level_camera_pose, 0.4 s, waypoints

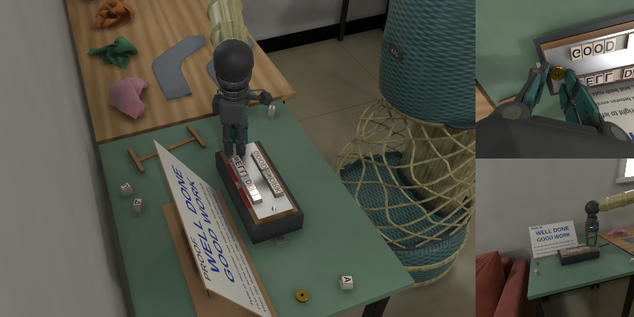R -20 734 800, 0 100 -1, -16 0 -99, 30. Camera 822, -2 70 71, 100 2 0
R495684450500600499484500401030

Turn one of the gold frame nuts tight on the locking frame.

R495684449500600499512499401019
